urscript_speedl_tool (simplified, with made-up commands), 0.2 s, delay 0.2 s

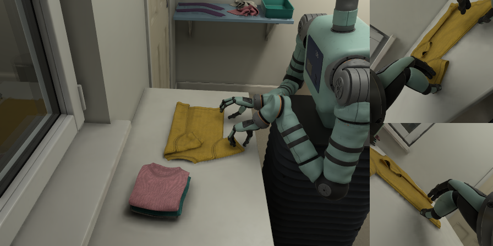R 174 706 1068, -67 74 5, -74 -67 7, 33, tips 12 16 104, 18 62 105, 3 62 105. L 204 721 896, -5 100 1, 99 5 -9, 24, tips 12 -21 105, 18 -58 105, 4 -58 106. Base. Camera 1542, 1 58 82, 100 -1 0

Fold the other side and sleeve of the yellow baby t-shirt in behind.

right: speedl(in_tool([0.000, 0.000, 0.000, 0.00, 0.00, 0.00]), a=5)
right: rq_move(149)
right: set_thumb([0.000, 0.000, 0.000])
right: set_index([0.000, 0.000, 0.000])
right: set_middle([0.000, 0.000, 0.000])
left: speedl(in_tool([0.001, -0.002, 0.019, -0.08, 0.00, 0.00]), a=5)
left: rq_move(178)
left: set_thumb([0.000, 0.000, 0.000])
left: set_index([0.000, 0.000, 0.000])
left: set_middle([0.000, 0.000, 0.000])
set_base([0.000, 0.000, 0.00])
